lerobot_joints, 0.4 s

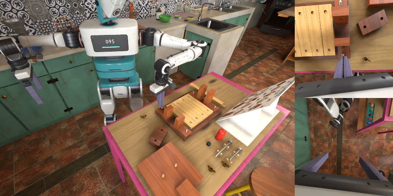R joints 103 85 -88 121 -81 102 -77, 340 -390 175, 0 0 -100, 92 40 0, 128. L joints 84 61 -87 119 86 -92 -86, 392 268 80, 0 4 -100, 58 -81 -3, 3. Torso joints 382. Base. Camera 971 121 678, -73 9 -68, 11 99 1
{"right_j1.pos": 103.1, "right_j2.pos": 85.3, "right_j3.pos": -88.3, "right_j4.pos": 121.1, "right_j5.pos": -81.4, "right_j6.pos": 102.2, "right_j7.pos": -76.7, "right_grip.pos": 100, "left_j1.pos": 84.2, "left_j2.pos": 60.9, "left_j3.pos": -86.9, "left_j4.pos": 119.0, "left_j5.pos": 85.6, "left_j6.pos": -91.5, "left_j7.pos": -86.3, "left_grip.pos": 2, "t1.pos": 381.9, "forward.pos": 0.0, "left.pos": 0.0, "turn_left.pos": 0.0}

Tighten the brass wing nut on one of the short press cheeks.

{"right_j1.pos": 103.1, "right_j2.pos": 85.1, "right_j3.pos": -88.3, "right_j4.pos": 120.8, "right_j5.pos": -81.4, "right_j6.pos": 102.2, "right_j7.pos": -76.8, "right_grip.pos": 100, "left_j1.pos": 83.8, "left_j2.pos": 60.7, "left_j3.pos": -86.9, "left_j4.pos": 118.7, "left_j5.pos": 84.9, "left_j6.pos": -90.9, "left_j7.pos": -93.3, "left_grip.pos": 0, "t1.pos": 381.6, "forward.pos": 0.1, "left.pos": -0.1, "turn_left.pos": 0.0}
